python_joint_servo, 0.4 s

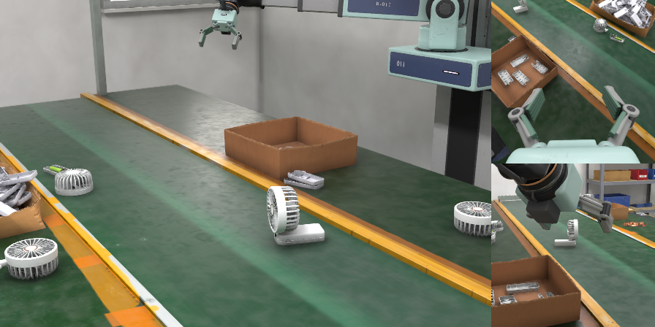R joints 46 93 109 103 50 -90 90, 647 -367 299, 57 51 -65, 70 -71 6, 96. Torso joints 669. Camera 1655 1448 558, -50 -82 -30, -85 52 -1
arm.servo_j([0.800, 1.626, 0.109, 0.103, 0.865, -1.572, 1.565])
arm.gripper.move(0.096)
torso.move(0.669)

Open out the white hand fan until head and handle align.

arm.servo_j([0.763, 1.631, 0.101, 0.095, 0.838, -1.535, 1.537])
arm.gripper.move(0.069)
